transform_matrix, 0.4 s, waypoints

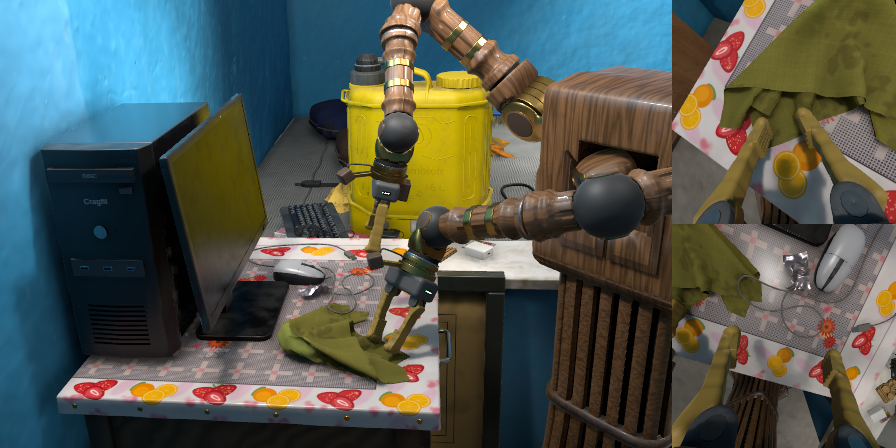R 374 -346 124, 18 -15 -97, -65 -76 0, 100. L 500 -174 24, 56 -3 -83, -6 -100 0, 32. Camera 1169 595 645, -56 -74 -37, -79 61 -4
right matrix: 0.742 -0.645 0.182 0.374 -0.627 -0.764 -0.153 -0.346 0.238 -0.001 -0.971 0.124; gripper: 0.100
left matrix: 0.827 -0.056 0.560 0.500 -0.047 -0.998 -0.031 -0.174 0.561 -0.001 -0.828 0.024; gripper: 0.032

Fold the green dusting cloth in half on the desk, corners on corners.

left matrix: 0.827 -0.057 0.560 0.500 -0.047 -0.998 -0.032 -0.173 0.561 0.000 -0.828 0.016
